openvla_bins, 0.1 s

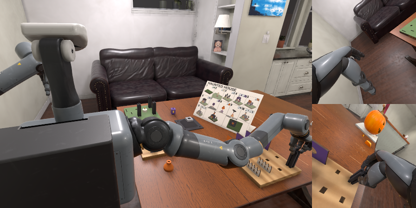R 684 227 838, 4 90 43, 94 -18 28, 27, tips 17 27 123, 26 71 124, 6 71 124, -13 40 65. L -541 -76 878, -1 91 42, 31 40 -86, 96, tips 17 13 122, 29 -106 123, 6 -107 125, -18 -107 121. Base. Camera 673, 1 -91 -42

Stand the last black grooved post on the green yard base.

128 130 129 128 128 128 104 128 128 128 128 128 128 128 128 128 128 128 128 128 128 128 128 128 128 255 128 128 128 128 128 128 128 128 128 128 128 128 128 128 128
